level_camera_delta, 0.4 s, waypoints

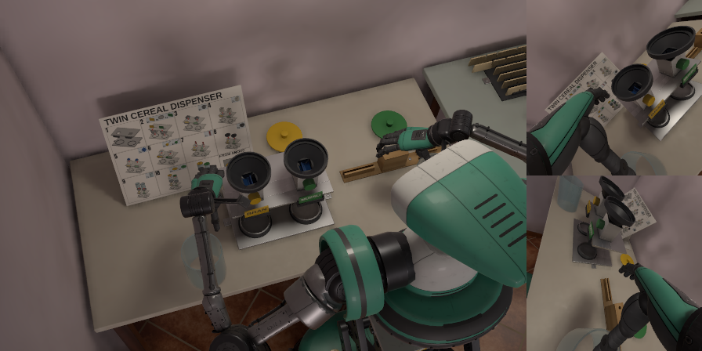R 366 1493 911, 1 100 -2, -95 1 31, 96, tips 15 -30 113, 22 123 113, 4 124 115, -13 124 110, -29 118 91. L -145 1416 750, 6 100 2, -1 2 -100, 96, tips 15 28 114, 21 -122 114, 4 -122 115, -13 -123 111, -29 -118 91. Base. Camera 2464, -2 86 50, 100 2 0

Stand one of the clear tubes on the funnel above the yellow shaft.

R500500500t500500500i500500500m500500500r500499500l500501499 L449607423498528506500t500500500i500500500m500500500r500499500l500500500 B500500500
